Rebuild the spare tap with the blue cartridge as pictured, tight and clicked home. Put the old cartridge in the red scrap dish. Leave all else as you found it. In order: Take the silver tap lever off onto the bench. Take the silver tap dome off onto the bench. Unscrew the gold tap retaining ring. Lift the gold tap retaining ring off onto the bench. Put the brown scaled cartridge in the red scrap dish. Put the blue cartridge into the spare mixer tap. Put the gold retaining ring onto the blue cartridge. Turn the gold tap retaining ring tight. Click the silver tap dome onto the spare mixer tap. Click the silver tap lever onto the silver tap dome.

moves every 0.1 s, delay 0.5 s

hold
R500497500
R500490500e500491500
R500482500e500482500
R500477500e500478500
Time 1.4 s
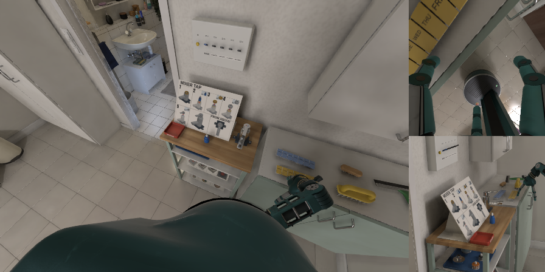C553 R611690294514599497483500401148t500416653i573542653m427542653e540645252

R500478500e500479500
R500483500e500480500
R500492500e499487500
hold
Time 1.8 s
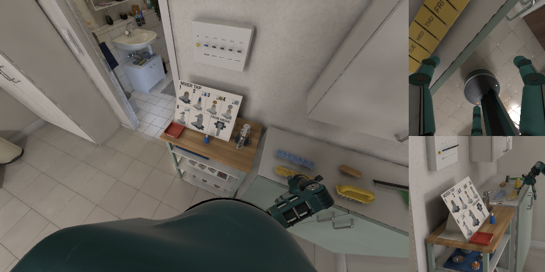C553 R611689294515599497483500401148t500416653i573542653m427542653e540646252

hold
hold
hold
hold
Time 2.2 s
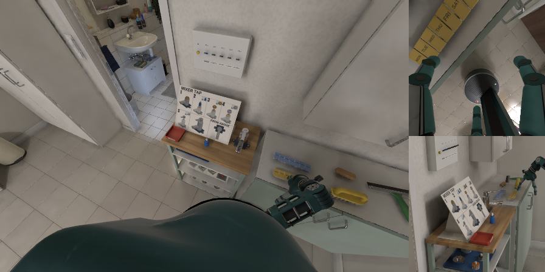C553 R611689294515599497483500401148t500416653i573542653m427542653e540646252

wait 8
R496497506501501499500t500502500i499499500m501499500
R492494513503503497500t500507500i494497500m506497500
R485488522505506495500t500512500i490494500m510494500
R478482530508508493500t500511500i490494500m510494500
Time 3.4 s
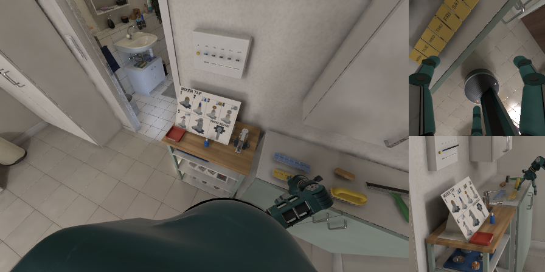C553 R611690294515599497483500401148t500416653i573542653m427542653e540645252

R473476535511508493500t500508500i491495500m509495500
R471473534514507493500t500505500i491495500m509495500
R469471532515506494500t500504500i491495500m509495500
R467470529516505495500t500506500i491495500m509495500
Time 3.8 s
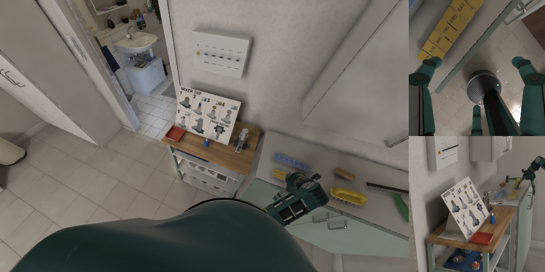C553 R609688298517598500480503402141t500421653i568540653m432540653e538646252

R467469526517504496500t500507500i491495500m509495500
R467468523517503497500t500508500i490494500m510494500
R467467520517501498500t500508500i496498500m504498500
R470470516515500499500t500508500i496498500m504498500
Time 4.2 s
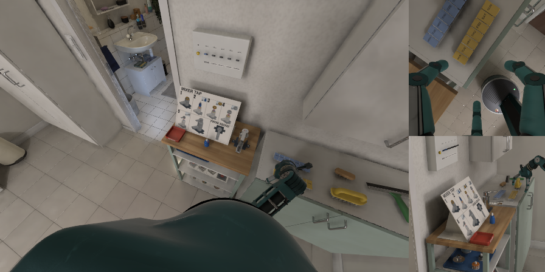C553 R598677312528595514470523407115t500432653i556532653m444532653e528649252

R478478510511500500500t500508500i497498500m503498500
R487486506507500500500t500499499i496497499m504497499
R494493502504500500500t500512498i480488495m520488495
Rt500504500i499500500m501500500
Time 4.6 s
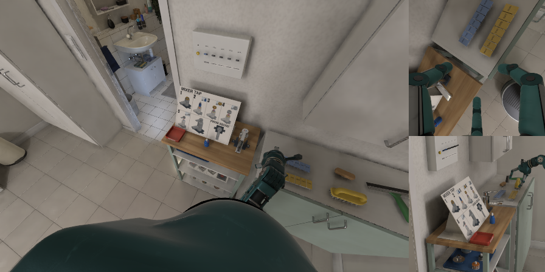C553 R583663324535587535467547418092t500441653i545526653m455526653e518652248

Rt500513499i491495499m509495499
Rt500498501i510506502m490506502
Ri507504501m493504501
hold
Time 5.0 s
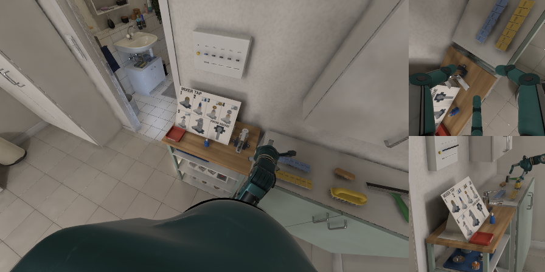C553 R575654329536580548467559426081t500447652i541523652m459523652e513652244

hold
B501500501
B509500510
R500500501 B524501526
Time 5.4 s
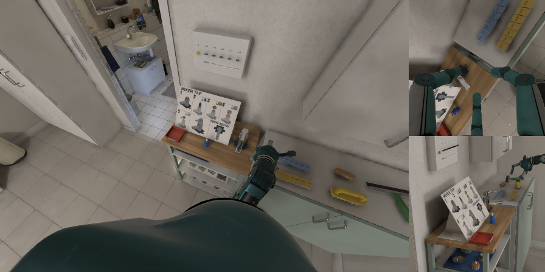C553 R574654328535580548467559426069t500456652i536521652m464521652e512652244

B539501542
R501504508 B548502549
B549502551
B542502545
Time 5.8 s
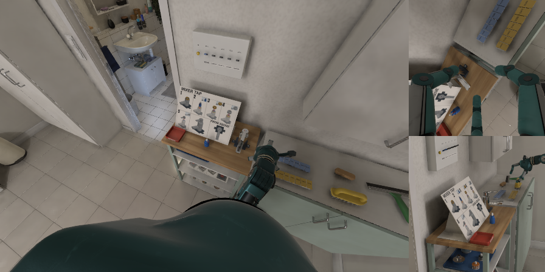C553 R575654329535580548467559426079t500452653i541524653m459524653e513652244

B529501531
B512500513
R498495491
hold
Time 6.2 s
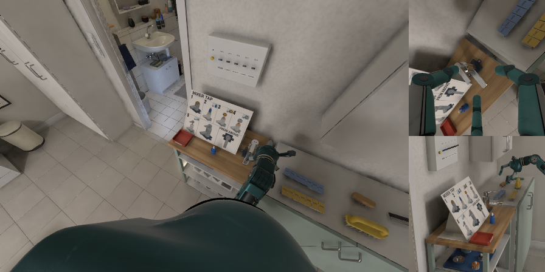C553 R574654329535580548467559426079t500452653i541524653m459524653e511652241

R501499498
hold
hold
hold
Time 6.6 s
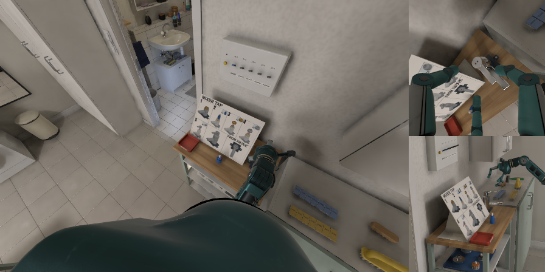C553 R574654328535580548467558426079t500452653i541524653m459524653e512652242

hold
hold
hold
hold
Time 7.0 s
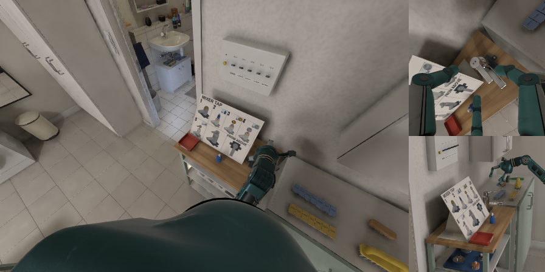C553 R574654328535580548467559426079t500452653i541524653m459524653e512652244

R499501499 B502500500
R497500495 B506500500
R497500492 B509500500
R497501492 B509500500
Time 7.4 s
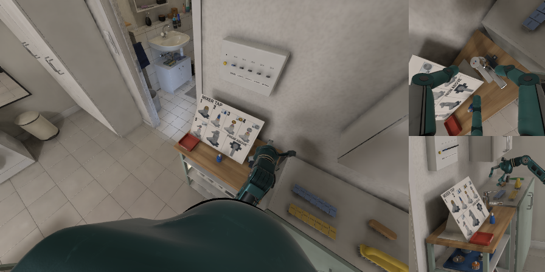C553 R575654329535580548467559426079t500452653i541524653m459524653e513652245

R498501494 B507500500
B504500500
hold
hold
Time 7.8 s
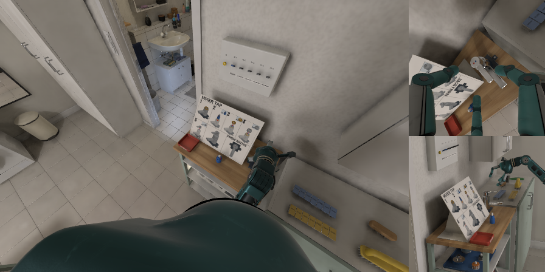C553 R574654327536580548467559426079t500452653i541524653m459524653e512653243

R501501501498500501500t500502500i498499500m502499500
R503503505496500503500t500508500i494496500m506496500
R507506510493500506500t500512500i490494500m510494500
R510509513489500508500t500509498i488493498m512493498
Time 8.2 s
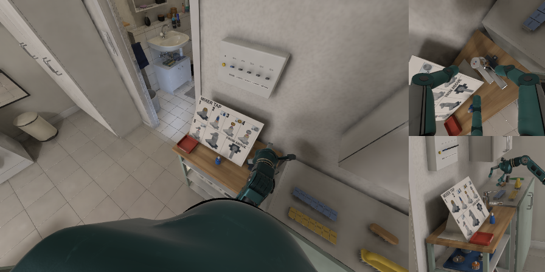C553 R573654324535580548467559426079t500452653i541524653m459524653e510653240

R511511515487500509500t500502500i499499500m501499500
R510511516486500510500t500501500i498499500m502499500
R510511515486500511500t500512497i487492496m513492496
R511511515486500510500t500502500i499499500m501499500
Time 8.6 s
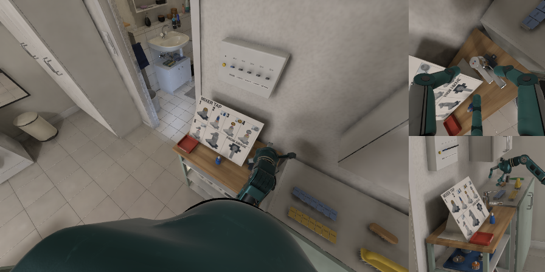C553 R574655326533583545465555424070t500457653i538522653m462522653e512652243

R511513515486500510500
R509514515486500510500
R507513511488500509500
R505512507491500507500
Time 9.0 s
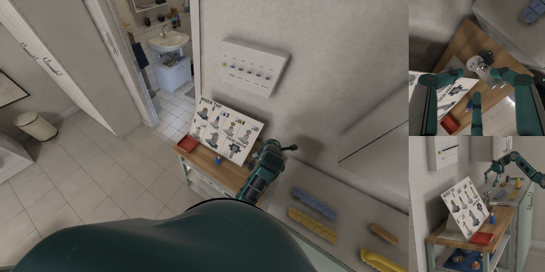C553 R578660332520594527459533415056t500464652i531518652m469518652e523649257

R503517503495500504500
R501522501
R500521500
R500515500
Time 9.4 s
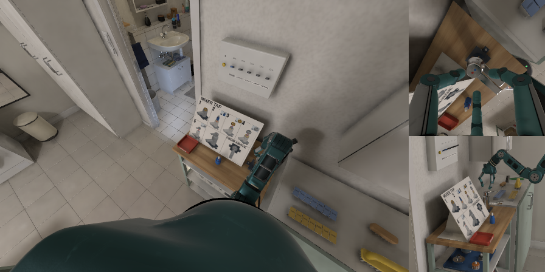C553 R582666338505600507456508411053t500465652i530517652m470517652e534642271

R500508500
hold
hold
hold
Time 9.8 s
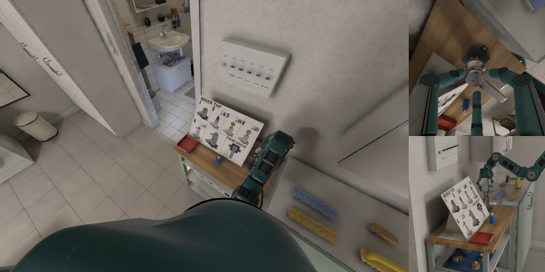C553 R583674339500600500456500410054t500465652i531518652m469518652e537639275

hold
hold
hold
hold
hold
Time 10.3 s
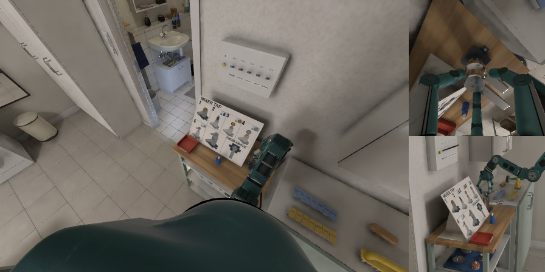C553 R583677339500600500456500410054t500465652i531518652m469518652e536640274

R500501502
R501502503
R501501503
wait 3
Rt500505500i496498500m504498500
hold
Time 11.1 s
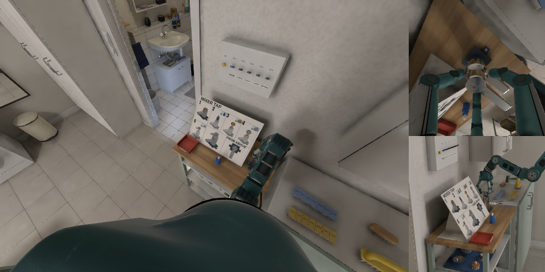C553 R583678340500600500456500410054t500465652i531518652m469518652e536640274

Rt500505500i496498500m504498500
Rt500505500i496498500m504498500
Rt500505500i496498500m504498500
Rt500505500i496498500m504498500
Rt500500501i496498500m504498500
Rt500499500i499499500m504498500
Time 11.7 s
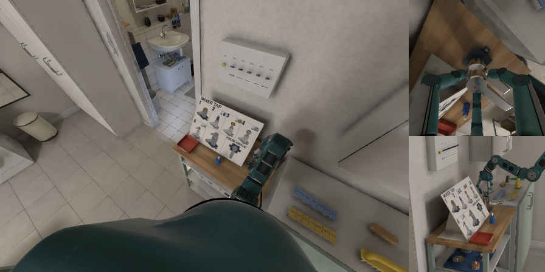C553 R583678340500600500456500410048t500469652i528516652m472516652e536639274

Rt500507497i492496497m507496497
Rt500522490i477486487m523487487
Rt500527486i470482481m529483481
Rt500525487i471483482
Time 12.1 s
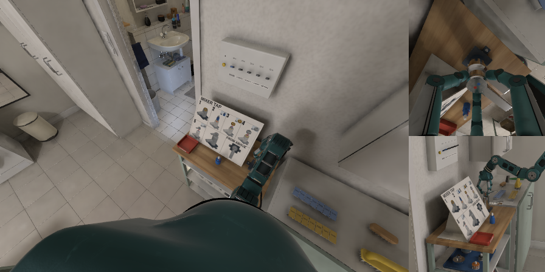C553 R583678340500600500456500410037t500474653i524514652m476514652e536639274

R500497500t500528486i468481479m531482479
R500494500t500530483i465479475m535480475
R500489500t500533481i462478471m538478471
R500481500
R495483497500497500500m537478471
R489491495500493500500t500531482i465479474m535480474
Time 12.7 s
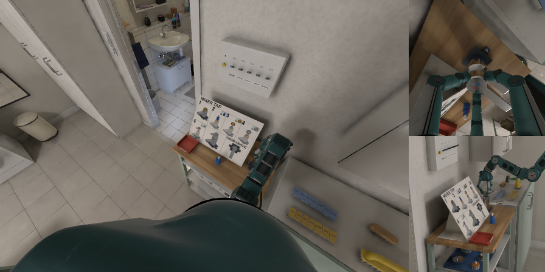C553 R583678340500600500456500410033t500476652i522513651m479512651e536639274

R482499494500488500500t500525487i471482481m529483481
R476504492499484500500t500527486i469481479m531482479
R473507490499481500500t500530483i465479475m534480475
R473509489500481501500t500533481i462477471m537478471
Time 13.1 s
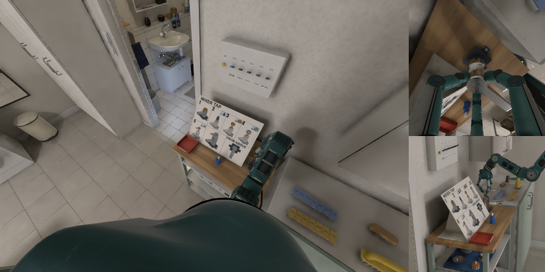C553 R583674340500600500456500410032t500476652i522512651m479512651e537639275

R473510489500481501500i462477471
R474511489500481500500i462477471
R474511490500481500500i463477471
R475511491500482501500
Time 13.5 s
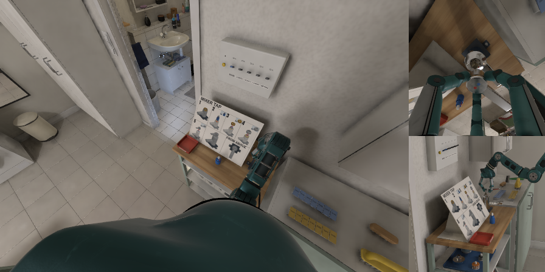C553 R576672337501600500471500404032t500476652i522512651m479512651e533641272

R475511491500481501500
R475511491500481500500
R476513490499481500500
R478516491499482501500
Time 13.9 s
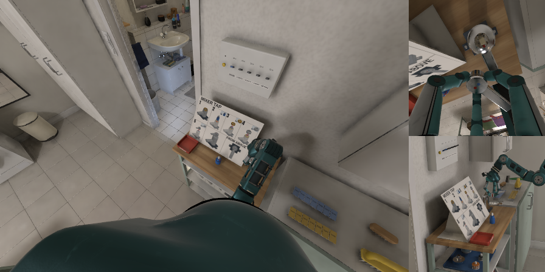C553 R564677333501600500500500400032t500476652i521512651m479512651e528646266

R480520492500482501500
R482523493500481501500
R485527494500481500500
R489530496500481500500
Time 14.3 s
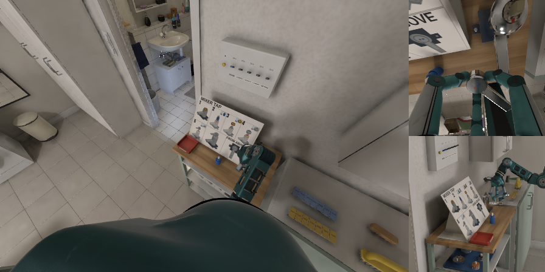C553 R553682329501600501528500404032t500476652i521512651m479512651e523648260

R493530497500483500500i463477471
R497526499500487500500i463477471
R499521500500491500500i463477471
R500515500i463477471
